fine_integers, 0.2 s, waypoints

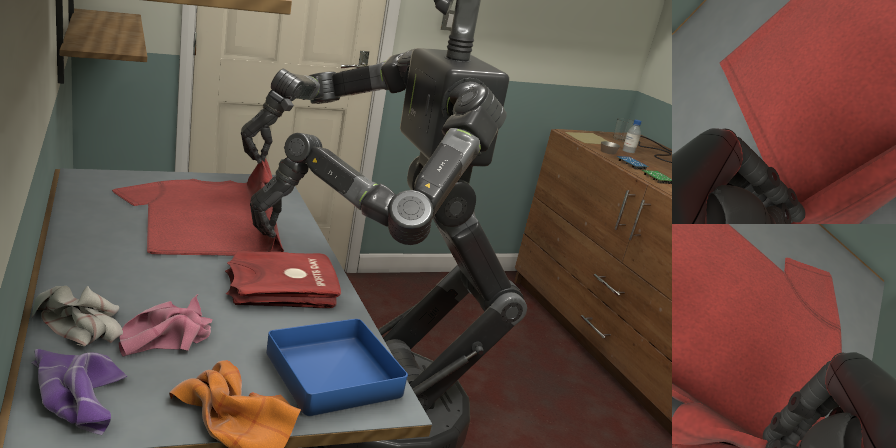R 460 -173 122, -21 1 -98, 98 -1 -21, 0, tips 15 39 122, 21 47 125, 5 47 125, -12 47 122, -27 49 109. L 471 170 63, -25 0 -97, -97 1 25, 0, tips 12 -50 122, 21 -46 124, 2 -52 126, -12 -47 122, -28 -49 109. Base. Camera 777 1721 784, -26 -88 -40, -96 23 13
45980,-17320,12183,-21210,-20943,2155,0,1507,3866,12221,2138,4710,12461,478,4691,12529,-1248,4687,12202,-2714,4937,10947,47094,16991,6268,20800,-20994,-2645,0,1193,-5036,12177,2116,-4570,12403,222,-5208,12621,-1249,-4664,12188,-2764,-4864,10943,0,0,0

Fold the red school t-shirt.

47005,-17367,11877,-21186,-20937,2166,0,1994,7014,10471,1807,2640,11356,525,3669,11899,-1247,4719,12200,-2752,5023,10946,47564,16988,6172,20778,-20945,-2713,0,2032,-8199,10178,1836,-2704,11388,511,-3849,11869,-1248,-4733,12186,-2778,-4914,10940,-75,-65,-6
